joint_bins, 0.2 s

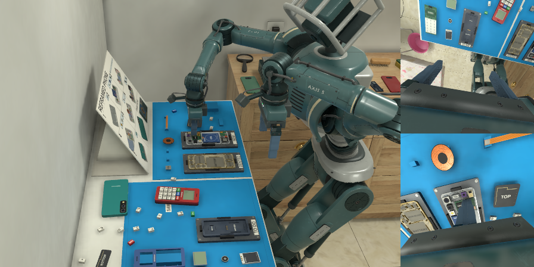R joints 89 39 -104 106 -95 76 -112, 431 -149 31, 0 0 -100, 0 -100 0, 0. L joints 10 121 20 125 133 -95 40, 277 311 319, 0 0 -100, 0 -100 0, 110. Torso joints 349. Base. Camera 556 1292 1032, -8 -82 -57, -100 8 3

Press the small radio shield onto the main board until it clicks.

129 120 132 122 132 132 148 0 128 128 128 128 128 128 128 255 128 128 128 128
